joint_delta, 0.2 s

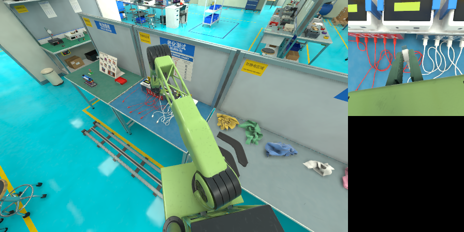R joints -13 68 84 101 -19 -65, 1054 153 170, 44 -22 -87, -45 -89 -1, 15. Torso joints 974. Base. Head -10 52. Camera 14 182 1088, 61 -11 -79, -17 -99 0

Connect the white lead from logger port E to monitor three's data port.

R501515466601449482485 B500500500
